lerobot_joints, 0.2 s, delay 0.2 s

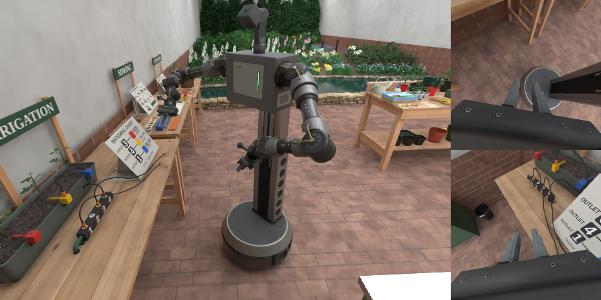R joints 45 71 -53 129 -45 -27 -85, 501 -311 323, 63 36 -69, 51 -86 1, 24. L joints 52 47 -102 126 -31 -28 51, 291 115 135, 2 -59 -81, -100 -2 -1, 24. Torso joints 916. Base. Camera 1022 866 831, -56 -67 -48, -76 65 -3
{"right_j1.pos": 44.6, "right_j2.pos": 71.1, "right_j3.pos": -53.1, "right_j4.pos": 129.4, "right_j5.pos": -45.1, "right_j6.pos": -27.4, "right_j7.pos": -84.6, "right_grip.pos": 22, "left_j1.pos": 51.5, "left_j2.pos": 46.9, "left_j3.pos": -101.8, "left_j4.pos": 126.2, "left_j5.pos": -30.6, "left_j6.pos": -27.6, "left_j7.pos": 51.0, "left_grip.pos": 22, "t1.pos": 916.4, "forward.pos": 0.0, "left.pos": 0.0, "turn_left.pos": 0.0}

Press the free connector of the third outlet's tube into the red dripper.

{"right_j1.pos": 44.5, "right_j2.pos": 71.2, "right_j3.pos": -53.1, "right_j4.pos": 129.1, "right_j5.pos": -44.9, "right_j6.pos": -27.0, "right_j7.pos": -84.9, "right_grip.pos": 22, "left_j1.pos": 51.7, "left_j2.pos": 46.5, "left_j3.pos": -101.8, "left_j4.pos": 125.9, "left_j5.pos": -30.8, "left_j6.pos": -27.5, "left_j7.pos": 51.3, "left_grip.pos": 22, "t1.pos": 916.4, "forward.pos": 22.7, "left.pos": -1.1, "turn_left.pos": -5.9}
